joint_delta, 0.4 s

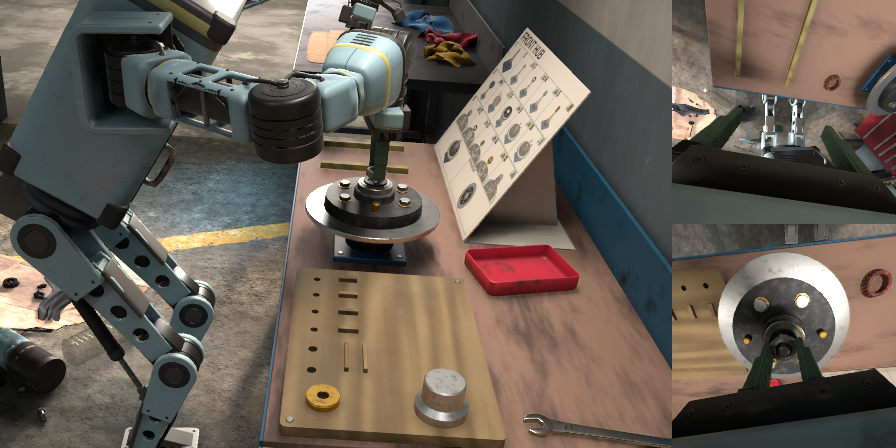R joints 122 48 -84 113 -85 97 59, 468 -214 139, 0 0 -100, -12 99 0, 31. L joints 133 56 -87 110 -57 95 -121, 419 226 209, -24 -28 -93, 5 -96 27, 110. Torso joints 378. Base. Camera 346 -1474 654, 4 89 -45, 100 -1 7

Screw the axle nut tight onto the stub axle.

R502501491503499493977469 L497500498501498498499500 T502 B500500500
